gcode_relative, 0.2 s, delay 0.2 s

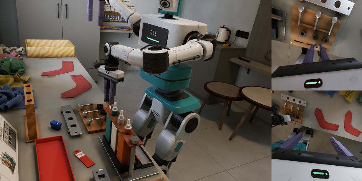R 330 -283 1194, 0 0 -100, 0 -100 0, 128. L 365 -6 856, 0 0 -100, 29 -96 0, 25. Base. Camera 845 885 1362, -53 -75 -40, -84 54 10

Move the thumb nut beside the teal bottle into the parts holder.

T2 G91 G1 X0.1 Y-0.7 Z-12.4 A-0.2 B0.0 C-0.5 S0.0
